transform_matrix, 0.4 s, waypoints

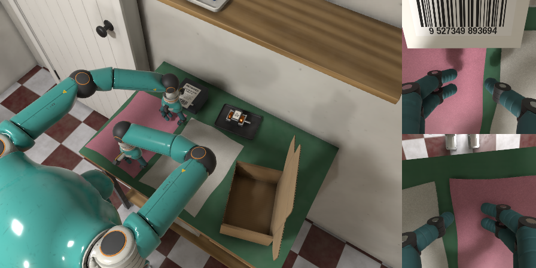R 341 43 853, 1 0 -100, 0 100 0, 36, tips 0 -30 145, 12 24 146, -12 24 146. L 587 44 855, -1 0 -100, 0 -100 0, 37, tips 0 30 145, 12 -24 146, -12 -24 146. Base. Camera 29 -486 2007, 42 29 -86, 57 -82 0
right matrix: -1.000 0.000 0.007 0.341 0.000 1.000 0.001 0.043 -0.007 0.001 -1.000 0.853; gripper: 0.036; thumb: 0.000 -0.030 0.145; index: 0.012 0.024 0.146; middle: -0.012 0.024 0.146
left matrix: 1.000 0.002 -0.013 0.587 0.002 -1.000 0.003 0.044 -0.013 -0.003 -1.000 0.855; gripper: 0.037; thumb: 0.000 0.030 0.145; index: 0.012 -0.024 0.146; middle: -0.012 -0.024 0.146
base: 0.000 0.000 0.000

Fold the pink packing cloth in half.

right matrix: -1.000 0.001 0.000 0.342 0.001 1.000 0.000 0.043 0.000 0.000 -1.000 0.853; gripper: 0.040; thumb: 0.000 -0.029 0.145; index: 0.012 0.028 0.147; middle: -0.012 0.028 0.147
left matrix: 1.000 0.002 0.002 0.587 0.002 -1.000 -0.001 0.044 0.002 0.001 -1.000 0.845; gripper: 0.040; thumb: 0.000 0.029 0.146; index: 0.012 -0.028 0.147; middle: -0.012 -0.028 0.147
